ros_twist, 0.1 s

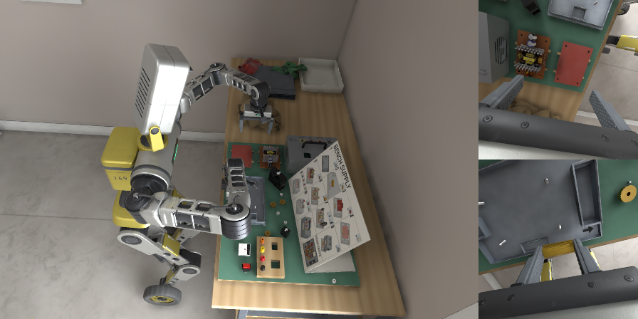R 323 -22 885, -1 -1 -100, -4 -100 1, 49. L 404 252 1018, 0 0 -100, -100 0 0, 110. Base. Camera 315 -741 1988, 2 64 -76, 100 3 5

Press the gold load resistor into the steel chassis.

right_twist: {linear: {x: 0.005, y: 0.096, z: -0.048}, angular: {x: 0.03, y: -0.07, z: 0.06}}
right_gripper: {position: 0.039}
left_twist: {linear: {x: 0.000, y: 0.000, z: 0.000}, angular: {x: 0.00, y: 0.00, z: 0.00}}
left_gripper: {position: 0.110}
cmd_vel: {linear: {x: 0.000, y: 0.000}, angular: {z: 0.00}}
